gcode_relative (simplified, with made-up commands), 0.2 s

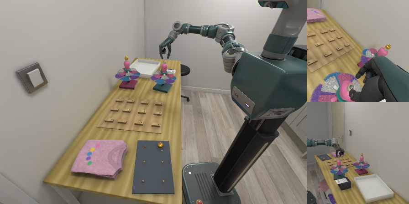R 313 -606 276, -4 20 -98, 99 16 0, 16, tips 15 25 124, 15 69 126, 7 43 74, -10 40 66, -22 39 60. Base. Camera 526 435 634, -10 -79 -60, -99 11 2

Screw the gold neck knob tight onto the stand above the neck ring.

G91 G1 X-10.1 Y0.2 Z2.1 A-0.1 B-0.5 C0.0 S6.8
M100 (thumb) 0.6 9.2 -2.5
M100 (index) 1.1 -10.1 -3.0
M100 (middle) 0.0 -0.1 -1.1
M100 (little) 0.4 0.0 -1.0
